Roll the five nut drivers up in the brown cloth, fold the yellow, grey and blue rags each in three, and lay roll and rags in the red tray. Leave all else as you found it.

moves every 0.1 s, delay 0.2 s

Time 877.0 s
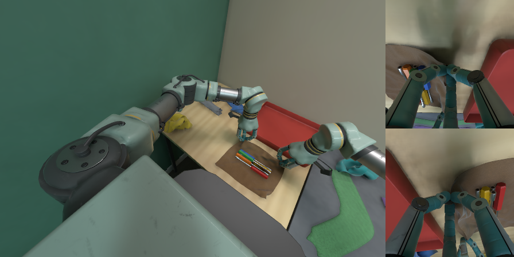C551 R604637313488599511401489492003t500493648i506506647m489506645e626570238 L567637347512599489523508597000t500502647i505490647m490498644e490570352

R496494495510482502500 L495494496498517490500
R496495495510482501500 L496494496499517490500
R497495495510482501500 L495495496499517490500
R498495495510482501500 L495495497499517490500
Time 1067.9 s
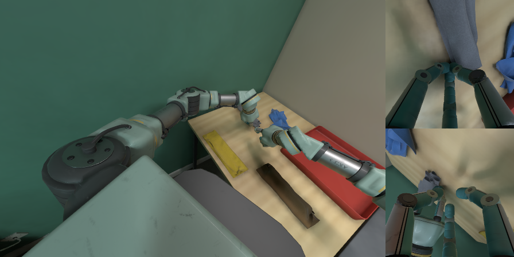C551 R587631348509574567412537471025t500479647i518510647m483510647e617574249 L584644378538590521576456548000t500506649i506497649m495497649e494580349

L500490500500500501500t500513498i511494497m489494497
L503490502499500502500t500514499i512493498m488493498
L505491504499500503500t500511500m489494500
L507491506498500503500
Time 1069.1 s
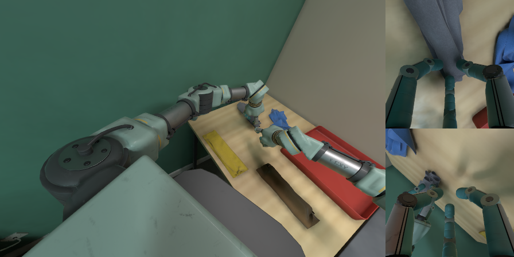C551 R587631348509574567412537471025t500479647i518510647m483510647e616574248 L590639383533593518579463549026t500521646i518490647m482490647e505575344

L499505499
L498505499
L498505498
hold
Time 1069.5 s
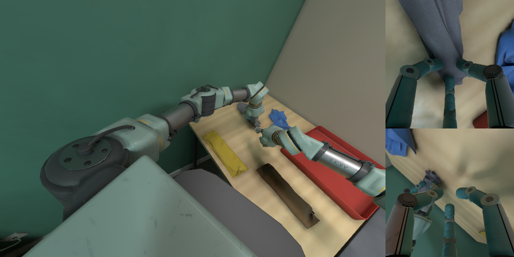C550 R586628351509574567412537471025t500479647i518510647m483510647e615571252 L589638387532593518578463549026t500521646i518490647m482490647e506572346

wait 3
Li500499500
Lt500496500i496502500m503501500
Lt500495500i495502500m504502500
hold
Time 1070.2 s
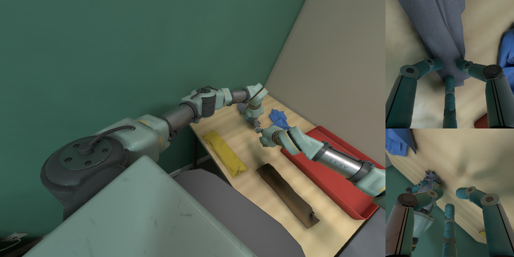C551 R587631348509574567412537471025t500479647i518510647m483510647e617574249 L590643383533593518579463549026t500521646i518490647m482490646e508576342

Lt500495500i495503500m504502500
Lt500495500i495503500m504502500
Lt500495500i495503500m504502500
Lt500495500i495503499m504502500
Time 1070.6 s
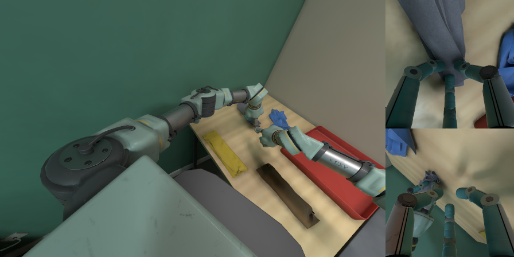C551 R587631348509574567412537471025t500479647i518510647m483510647e617574248 L590643383533593518579463549016t500516646i514492647m486492646e508576342

Lt500495500i495503499m504502500
Lt500495500i495503500m504502500
Lt500495500i496502500m504502500
Lt500495500i495503500m505502500
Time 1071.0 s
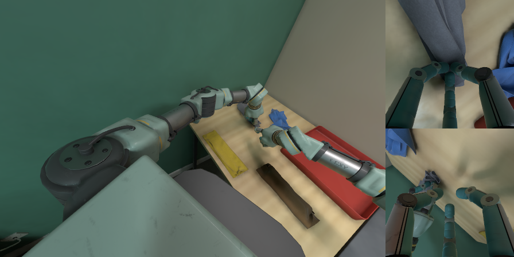C551 R587631348509574567412537471025t500479647i518510647m483510647e616574248 L590643383533593518579463549004t500509647i508496646m490494647e508576342

L498499498t500494499i494504499m505503499
Lt500493499i493504499m506503499
L498500498t500494499m507504499
L498500498m508504498
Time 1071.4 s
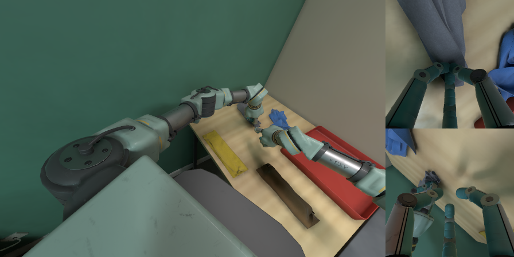C551 R587631348509574567412537471025t500479647i518510647m483510647e617574248 L590643383533593518579463549000t500506648i506497649m492495648e508576342

Lt500493496i491505495m507503496
L497501498t500488494i486508492m512506493
L497502498t500484491i481511487m516509489
Li481511487m517509489
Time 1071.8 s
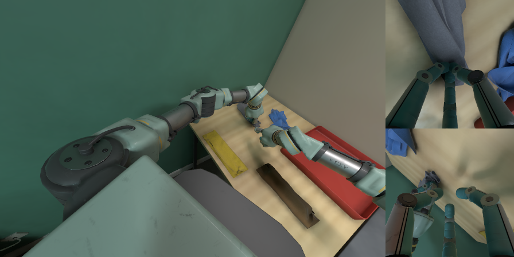C551 R587631348509574567412537471025t500479647i518510647m483510647e617574249 L590643383533593519578462549000t500506649i506497650m493497649e508576343

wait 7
L497498498
L497495497
L496492497
L497489497
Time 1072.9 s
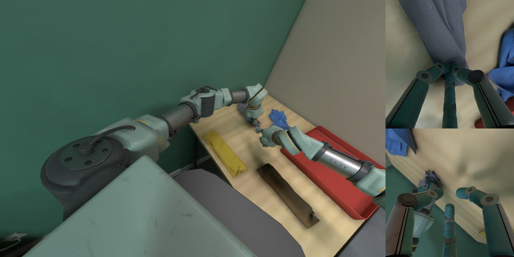C551 R587631348509574567412537471025t500479647i518510647m483510647e617574249 L590643383533593519578462549000t500505649i505496649m494497648e507577343

L497488498
L498488498
L497489498
L497489497
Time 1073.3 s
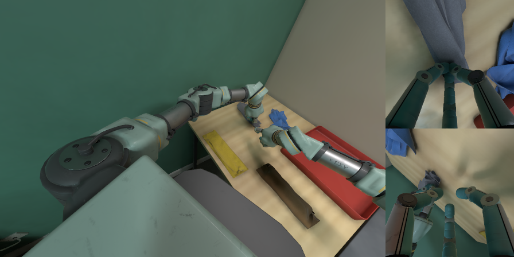C550 R586628351509574567412537471025t500479647i518510647m483510647e615571251 L588637386533593519578462549000t500505649i505496650m494496648e504572347

L497489497t500499498i498502497m503502498
L498490498
L498492498t500499498i498502497m502502498
Li496502497m504502498
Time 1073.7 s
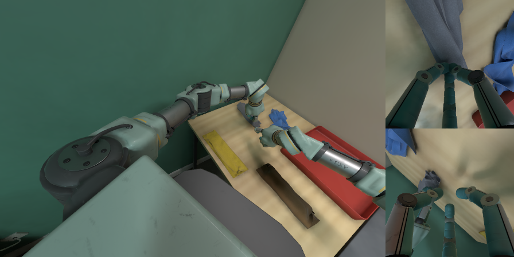C550 R586628351509574567412537471025t500479647i518510647m483510647e615571252 L587634385533593519578463549000t500505648i506496650m494496649e502570349

Lt500496498i494503497m505503497
L499499499t500495497i493504496m507503496
hold
hold
Li493505496m507504497
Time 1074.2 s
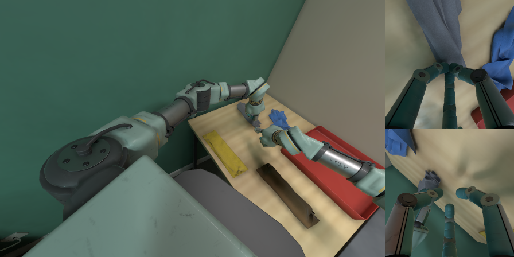C551 R587631348509574567412537471025t500479647i518510647m483510647e617574248 L589635382533593519579463549000t500506647i507496648m493496648e503573346

Li493504496
Lt500505500i502499499m498499499
Lt500517500i518490500m482489500
Lt500533500i524486499m472483499
Lt500527499i526485499m473484499
Lt500519499m483490499
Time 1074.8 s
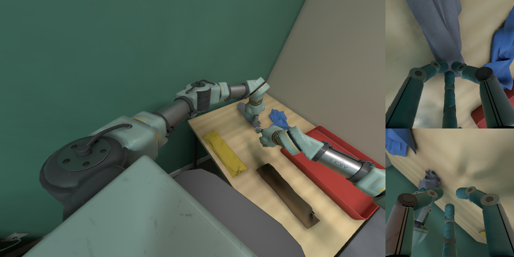C551 R587631348509574567412537471025t500479647i518510647m483510647e617574248 L589636382533593518579463549017t500516647i514492648m486492648e503573346

hold
Lt500503500m498499500
hold
hold
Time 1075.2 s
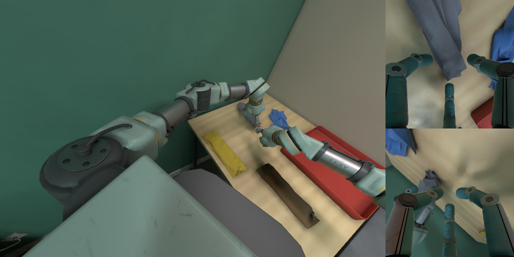C551 R587631348509574567412537471025t500479647i518510647m483510647e617574248 L589636382533593518579463549066t500541647i535480647m465479647e503573346

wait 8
L499501498
L499504498
L500506497
L500506497
L501506496
L500506497
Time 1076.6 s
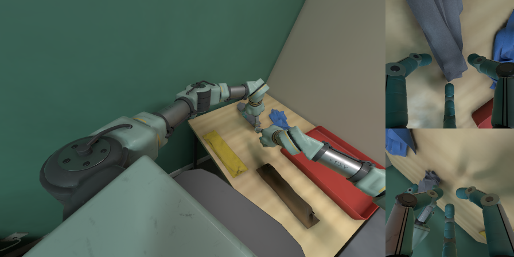C551 R587631348509574567412537471025t500479647i518510647m483510647e617574248 L589637382532593518579463549066t500541647i535479647m465479647e503574346

L500506497
L499507497
L500507497
L500506497
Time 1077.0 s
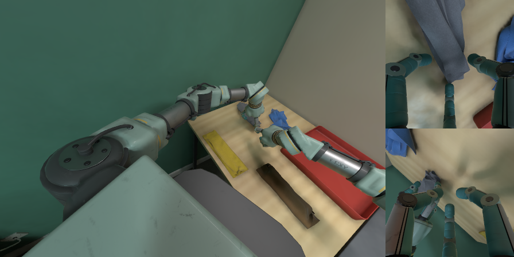C551 R587631348509574567412537471025t500479647i518510647m483510647e617574248 L589640381533593518579463549066t500541647i535479647m465479647e504575345

hold
hold
hold
hold
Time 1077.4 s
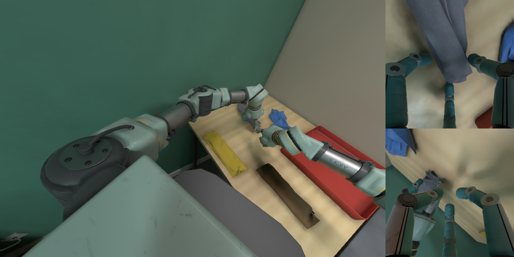C551 R587631348509574567412537471025t500479647i518510647m483510647e617574248 L589642381533593519579463549066t500541647i536480646m465479647e505576344

hold
Lt500495500i496502500m504503500
L499499499
Lt500495500i496502500m504503500
L499499499t500495500i496502500m505503500
Lt500495500i496502500m505503500
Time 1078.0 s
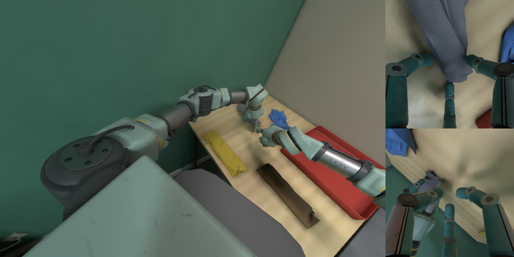C551 R587631348509574567412537471025t500479647i518510647m483510647e617574249 L589643381532593519579463549059t500537647i533481646m468481647e505577344

Lt500495500i496502500m505503500
Lt500495500i496502500m505503500
Lt500495500i496502500m505503500
Lt500495500i496502500m505503500
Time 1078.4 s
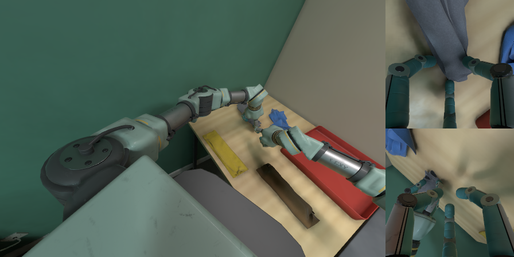C551 R587631348509574567412537471025t500479647i518510647m483510647e617574248 L590643381533593518579463549048t500531647i529484646m473484647e505577344

Lt500495500i496502500m505503500
Lt500495500i496502500m505503500
Lt500495500i496502500m505503500
Lt500495500i496502500m505503500
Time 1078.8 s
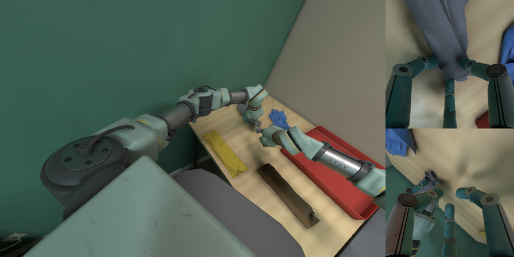C551 R587631348509574567412537471025t500479647i518510647m483510647e617574248 L590643381533593518579463549036t500525647i524486646m478488647e505577344

Lt500495500i496502500m505503500
Lt500495500m505503500
Lt500495500i496502500m505503499
Lt500495500i496502500m505503499
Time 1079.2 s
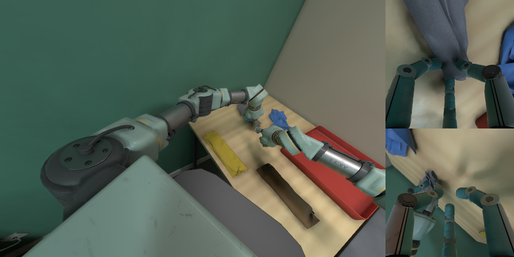C551 R587631348509574567412537471025t500479647i518510647m483510647e617574248 L590643381533593518579463549025t500519647i520488646m484491647e505577344

Lt500495500m505503500
Lt500495500i496502500m504503500
Lt500495500i496503500m504503500
Lt500494500m505503500
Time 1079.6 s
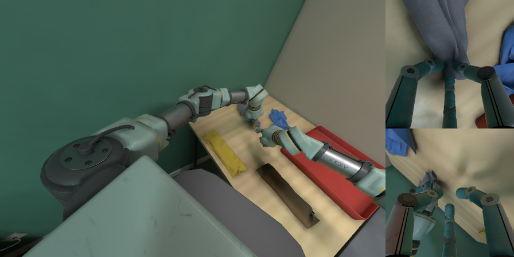C551 R587631348509574567412537471025t500479647i518510647m483510647e617574248 L590643381533593518579463549014t500513647i516490646m489494647e505577344

Lt500494500i496503500m505503500
Lt500493499i496502500m506503499
Lt500492498i496502500m507505498
Lt500495498i495503500m504503498
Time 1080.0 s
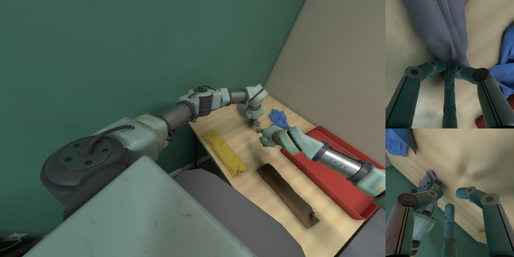C551 R587631348509574567412537471025t500479647i518510647m483510647e617574248 L590643381533593518579463549007t500509648i512493647m491494649e505577344

Lt500497498i495503500
Li495503499
Li494503499
Li494504499
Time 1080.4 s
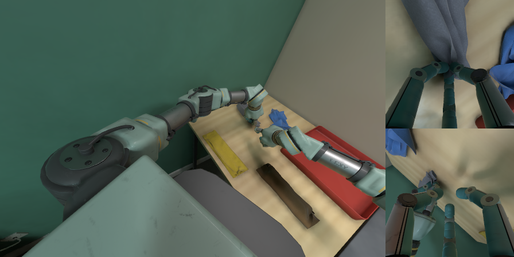C551 R587631348509574567412537471025t500479647i518510647m483510647e617574248 L589643381533593518579463549003t500509648i509495648m492494649e505577344

hold
Lt500496498i497502498m505504497
Lt500491496i492505495m511507494
Lt500487493i487508491m516510490
Lt500485492i484510489m519512488
hold
hold
L500499498
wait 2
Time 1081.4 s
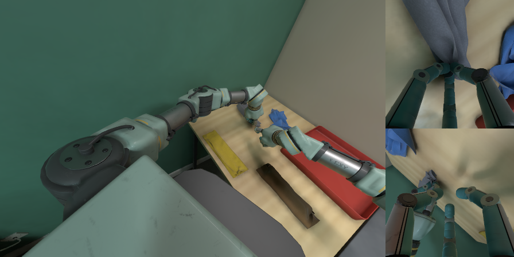C551 R587631348509574567412537471025t500479647i518510647m483510647e617574248 L590643381533593518579463549001t500508648i506496648m492495649e505577344

L500499499
hold
L500499499
hold
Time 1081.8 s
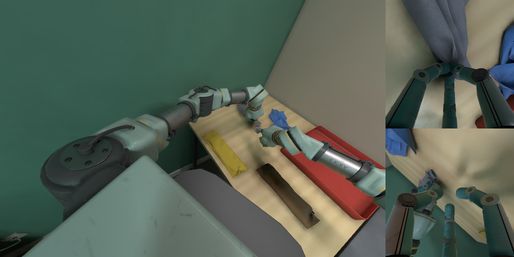C551 R587631348509574567412537471025t500479647i518510647m483510647e617574248 L590643381533593519579463549001t500508648i506496648m492495649e506577344

L500499498
hold
L500500499
hold
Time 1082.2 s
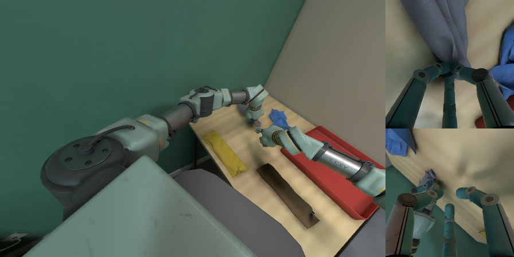C551 R587631348509574567412537471025t500479647i518510647m483510647e617574248 L590643381533593519579463549001t500508648i506496648m492495649e506577343

hold
L500499499
hold
hold
